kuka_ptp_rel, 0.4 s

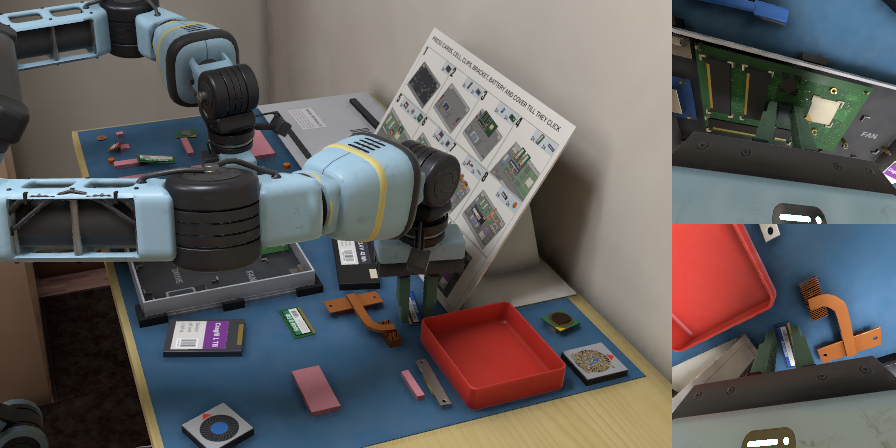R joints 126 28 -107 56 -79 80 -51, 668 -277 12, 1 0 -100, -98 22 -1, 22. L joints 123 17 -94 95 -89 86 79, 496 26 29, 1 1 -100, 1 -100 -1, 21. Torso joints 342. Base. Camera 223 -1200 734, 29 82 -50, 94 -33 1

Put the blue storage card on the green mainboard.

R: PTP_REL {A1 1.36, A2 0.28, A3 0.41, A4 0.29, A5 0.35, A6 1.53, A7 -0.01}
R: GRIP(17.5)
L: PTP_REL {A1 1.13, A2 0.34, A3 0.95, A4 0.51, A5 1.12, A6 1.15, A7 0.13}
